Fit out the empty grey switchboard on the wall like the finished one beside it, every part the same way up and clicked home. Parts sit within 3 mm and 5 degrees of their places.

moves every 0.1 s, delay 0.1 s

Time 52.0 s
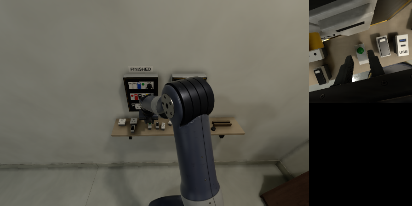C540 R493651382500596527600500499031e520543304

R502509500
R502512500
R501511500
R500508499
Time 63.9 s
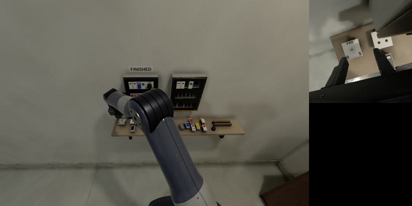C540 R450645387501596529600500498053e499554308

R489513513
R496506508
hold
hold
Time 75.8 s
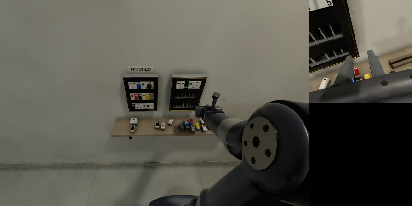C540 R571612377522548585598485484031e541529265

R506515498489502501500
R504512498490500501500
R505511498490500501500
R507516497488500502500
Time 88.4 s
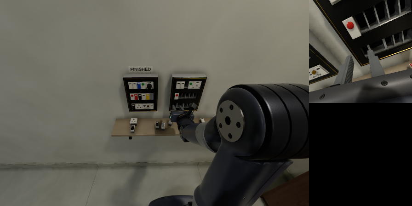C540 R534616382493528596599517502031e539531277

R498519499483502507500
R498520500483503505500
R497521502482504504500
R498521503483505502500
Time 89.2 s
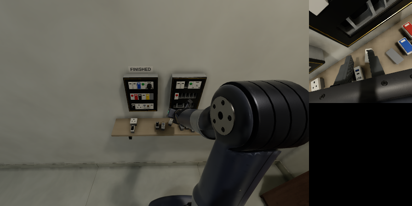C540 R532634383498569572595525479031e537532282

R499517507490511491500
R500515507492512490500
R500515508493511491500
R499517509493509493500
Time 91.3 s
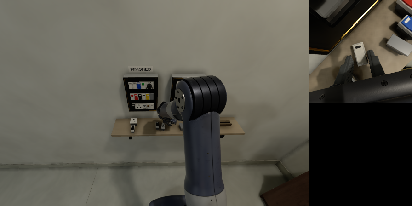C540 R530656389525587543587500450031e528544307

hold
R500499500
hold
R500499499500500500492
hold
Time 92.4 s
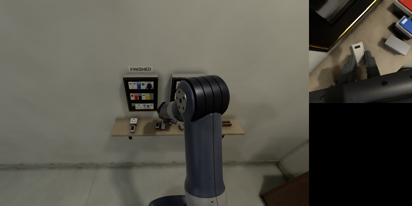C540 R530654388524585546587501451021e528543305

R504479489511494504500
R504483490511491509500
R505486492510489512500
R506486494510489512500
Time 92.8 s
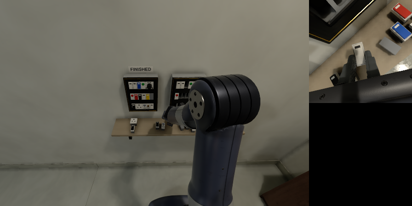C540 R532646383512578561591516462021e532536294

R505486494511490511500
R504487494511493507500
R505489496510496504500
R505490498510497502500
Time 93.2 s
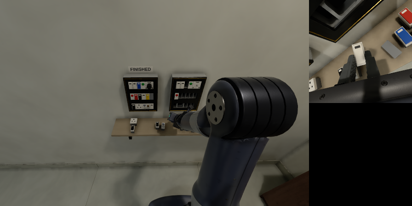C540 R533640381493569572592532478021e538534287

R505490497510497502500
R506486496513497502500
R508483495517496502500
R509482496519497500500
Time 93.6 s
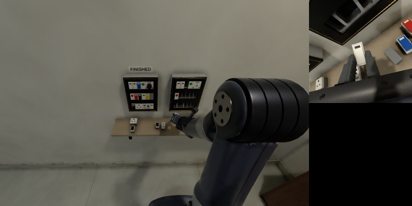C540 R536635380488554583592538488021e540533285

R509481496520498499500
R509481497519499498500
R510482497519499498500
R510483497519500496500
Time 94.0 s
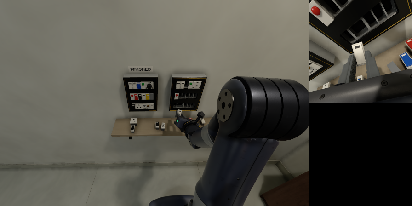C540 R540627378487529595593537502021e543533287

R509482498519501495500
R509482499519503495500
R509484499519503494500
R508485500518504493500
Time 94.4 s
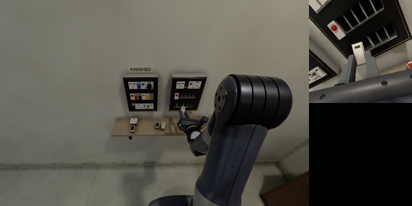C540 R544620377490503599596528509021e545537295

R507486501517506492500
R506488501516507492500
R506489501516508492500
R507489501517507492500
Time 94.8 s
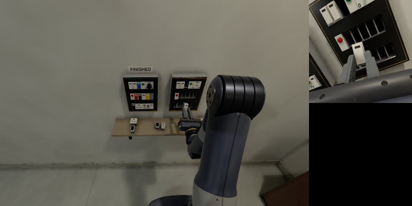C540 R547615378498479598599514505021e546542306

R507489502517506493500
R508487505516504494500
R508485508515501495500
R508487512511500497500
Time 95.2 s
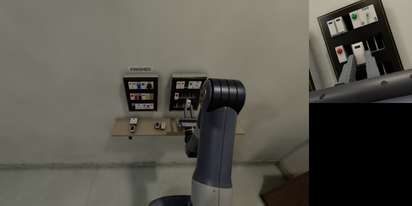C540 R550610379502457590600503499021e547550317

R505491515506499499500
R502495510503499499500
hold
hold
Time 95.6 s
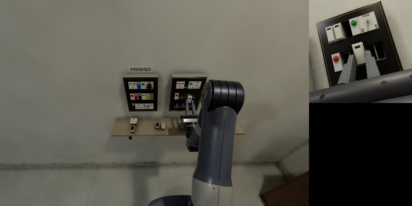C540 R552606384500449586600500500021e549553319

hold
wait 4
R500500501
R501500503
R501500506
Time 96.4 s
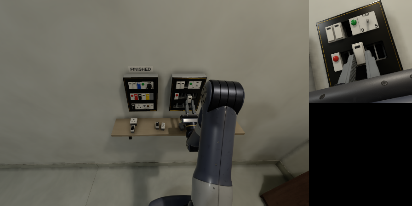C540 R552607385500449586600500500021e549553320

R501500508
R500500510499500500500
R500500511
R500499512
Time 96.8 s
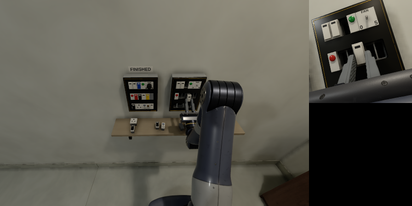C540 R552607389500450587600500500021e549554320

R500499511
R500499509
hold
hold
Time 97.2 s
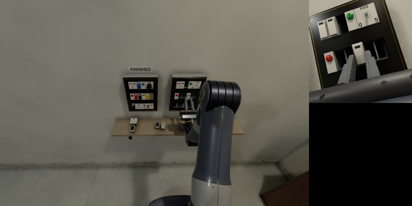C540 R552607392500449586600500500021e549555321

R500499502
R500499501500500500510
R500499501500500500507
hold
hold
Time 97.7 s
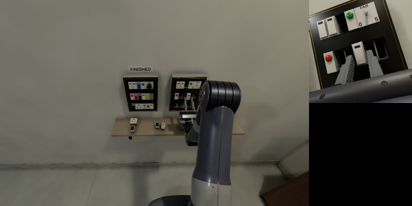C540 R552607392500449586600500500028e549555321

R500498497498500500500
R500493490492500500500
R501489482486500500500
R501491484489500500500
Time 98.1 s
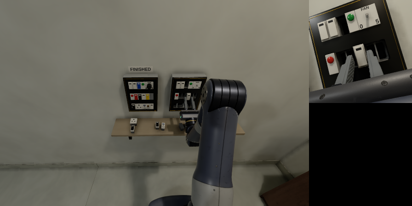C540 R552605389500457590600500500028e548551317

hold
hold
R500500500500500500472
hold
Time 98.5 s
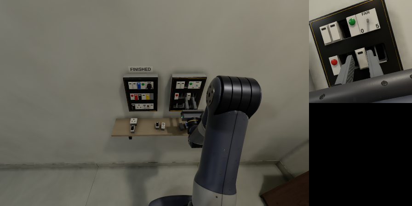C540 R552603387500463593600500500028e548544309

hold
R500499500
hold
hold
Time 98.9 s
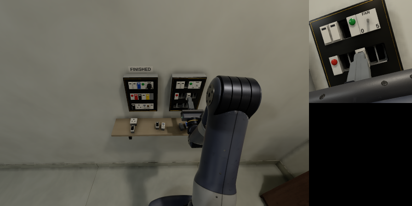C540 R552603387500463593600500500000e548544309

hold
R500500504
R500500509
R501500510
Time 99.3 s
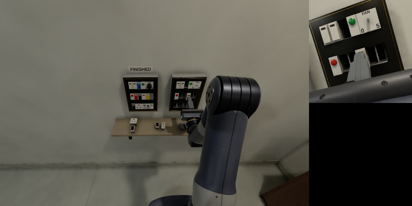C540 R552603388500463593600500500000e548545309

R501499508
R501499510
R501499513
R501498514
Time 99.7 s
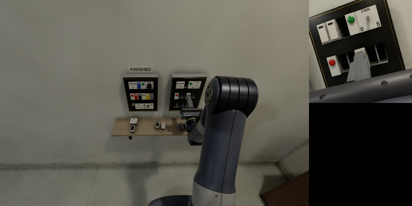C540 R552604391500463593600500501000e548545311

R501498516
hold
hold
hold
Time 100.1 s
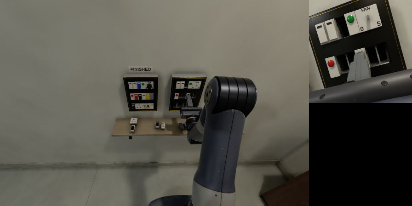C540 R552604392500463593600500501000e547546312

R500499501
R500500491499501499500
R501504481495502499500
R504508478491503499531
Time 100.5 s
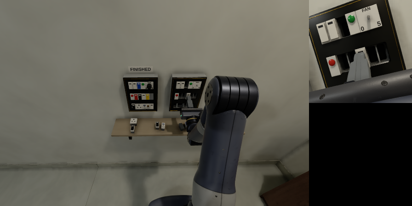C540 R552604389500464593600500500000e547545309

R505512484487505498500
R506515490484506497500
R506517494483506496500
R507517497482506496500
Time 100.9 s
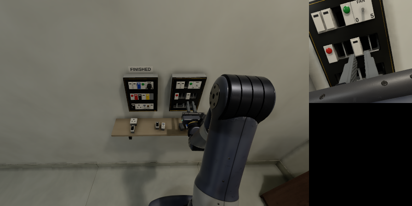C540 R554610383506484598600496493022e546540301

R507518499482505496500
R506518500482504497500
R507519501482504498500
R507519502481504498500
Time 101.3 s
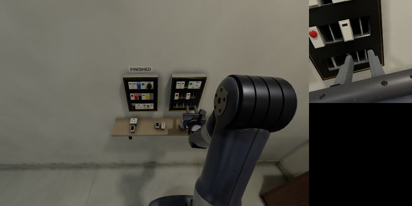C540 R556617383513509599599488488031e544535292

R507519503481503498500
R507519503481502499500
R507519503481502501500
R507520503481501502500
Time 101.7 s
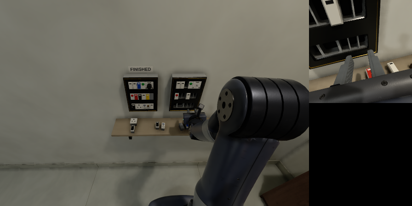C540 R559626384517536592598483488031e543533287

R507520504481500502500
R507519504481500503500
R506518504482500504500
R507518504483500504500
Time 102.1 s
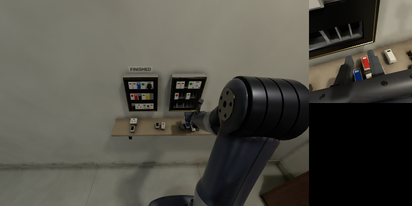C540 R562634386515560578599485492031e544534287

R507518504483499505500
R505518505483498507500
R504518505485497508500
R504519505487497507500
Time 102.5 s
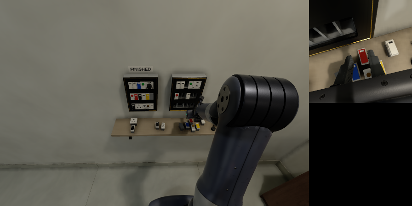C540 R564642389507579561600493498031e546536293

R504518506490498505500
R503517507493499504500
R501512504496499502500
hold
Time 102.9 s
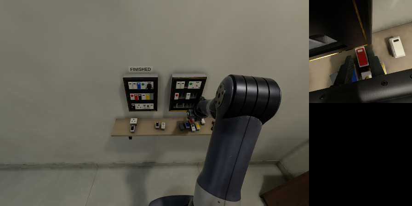C540 R565650392499586550600500501031e550541302

hold
R500504499500501500500
R499509499
R499512499
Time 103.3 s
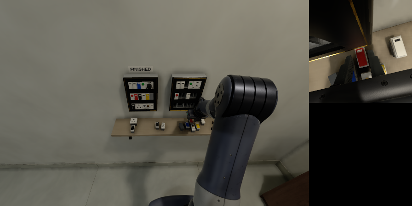C540 R565652392500587550600500501031e550542303

R500510499
R501507499
R500504499
hold
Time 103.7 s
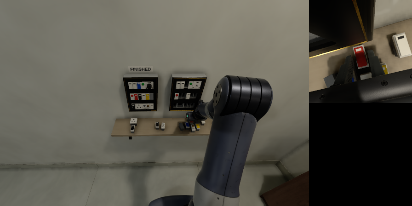C540 R565656391500587550600500501031e551543306

hold
R500499499500500500484
hold
hold
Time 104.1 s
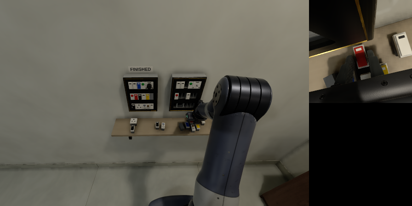C540 R565656391500587550600500501025e551543306

hold
hold
R501500500500500500492
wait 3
R500489497502501499500
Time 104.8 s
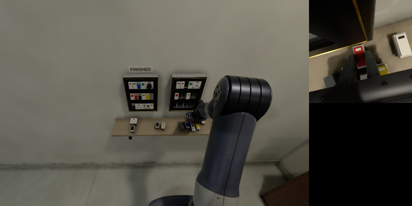C540 R565656392499587550600500501021e551543306

R499479494504501499500
R497472489508501497500
R497470487511502495500
R496472486514503493500
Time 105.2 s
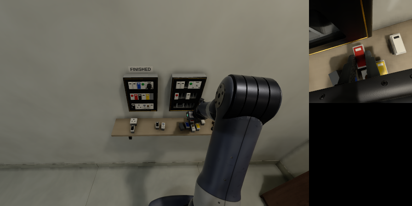C540 R565649389502584555600498499021e549539299

R496477487515504492500
R495479487517503492500
R495480487517502493500
R494480487517502494500
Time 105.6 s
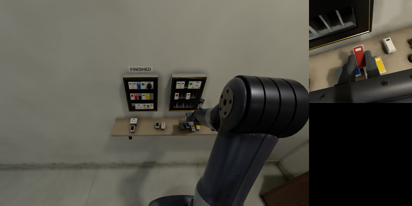C540 R563638384514568572599487493021e544534288

R493480487518501495500
R493481486518501496500
R492480486518500497500
R492480487518499498500
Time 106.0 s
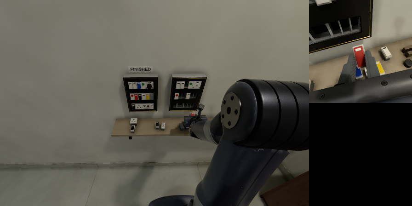C540 R560630378521546586597482486021e542532281

R491480487519498498500
R490480488519498499500
R489480488519497500500
R487480490518496500500
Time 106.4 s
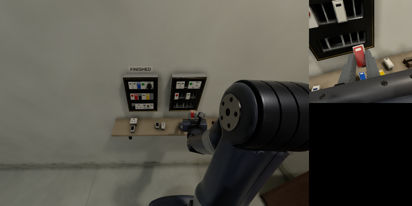C540 R556621372520521596597484483021e541532282

R487480493518495501500
R486481497518494502500
R486483500518494503500
R486484504518494504500
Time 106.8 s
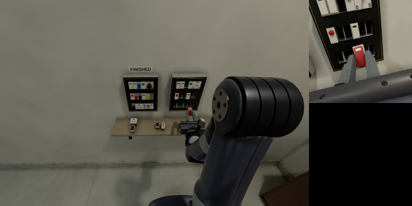C540 R550613369513496599598489487021e541534289

R487486509518494504500
R488489513517494503500
R490491516517494503500
R492493519516494503500
